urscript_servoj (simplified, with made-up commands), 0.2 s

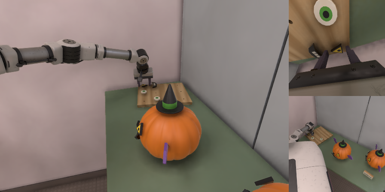R joints -1 86 108 40 103 66 104, 981 -175 38, 38 19 -90, -49 87 -2, 56. Torso joints 681. Base. Camera 93 -685 476, 77 45 -46, 48 -88 -6
servoj([-0.0137, 1.4995, 1.8876, 0.6936, 1.8044, 1.1521, 1.8162])
rq_move(126)
set_torso([0.681])
set_base([0.000, 0.000, 0.0000])

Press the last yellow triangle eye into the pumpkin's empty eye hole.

rq_move(218)
set_base([0.000, 0.000, 0.0001])
